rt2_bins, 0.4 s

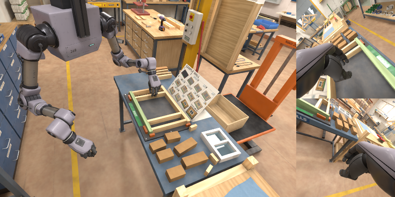R 399 -292 91, 0 0 -100, 87 50 0, 26, tips 15 26 125, 22 67 125, 5 67 125, -11 40 66, -27 38 59. L 400 289 161, 0 0 -100, -87 50 0, 28, tips 15 -25 124, 22 -68 125, 5 -68 125, -11 -40 66, -27 -37 59. Base. Camera 897 -527 894, -42 65 -64, 80 59 8

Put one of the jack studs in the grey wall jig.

0 128 128 128 128 128 128 186 128 128 128 128 128 128 128 128 128 128 128 128 128 128 128 128 128 128 128 128 128 180 128 128 128 128 128 128 128 128 128 128 128 128 128 128 128 135 141 147
